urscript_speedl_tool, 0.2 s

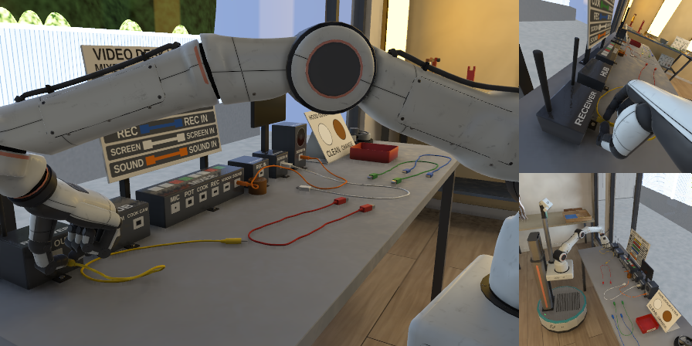R -318 341 702, -21 96 17, 56 -2 83, 0, tips 25 53 154, 26 78 156, 9 64 88, -14 62 79, -31 60 71. Base. Camera 372, 0 25 97, 100 0 0

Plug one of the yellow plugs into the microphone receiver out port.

speedl(in_tool([0.010, -0.002, 0.003, 0.01, -0.01, 0.00]), a=5)
rq_move(255)
set_thumb([0.002, 0.005, -0.003])
set_index([0.000, 0.000, 0.000])
set_middle([0.000, 0.000, 0.000])
set_ring([0.000, 0.000, 0.000])
set_little([0.005, -0.002, 0.006])
set_base([0.000, 0.000, 0.00])
